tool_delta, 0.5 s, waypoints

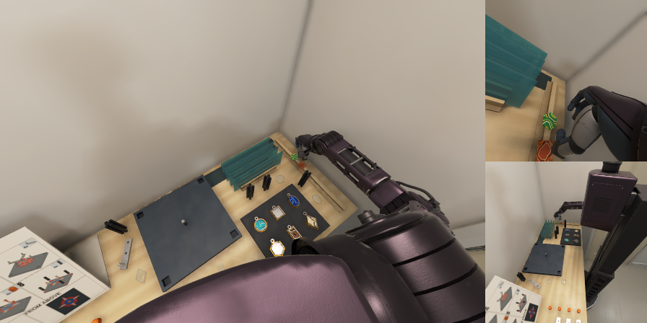R 231 635 443, -1 100 0, -19 0 98, 23, tips 13 15 91, 13 64 92, 5 37 62, -8 34 56, -18 33 50. Base. Camera 1554, 0 85 53, 100 0 0

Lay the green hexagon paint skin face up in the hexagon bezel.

R496514535499500512500t500500500i500500500m500500500r500500500l500500500 B500500500
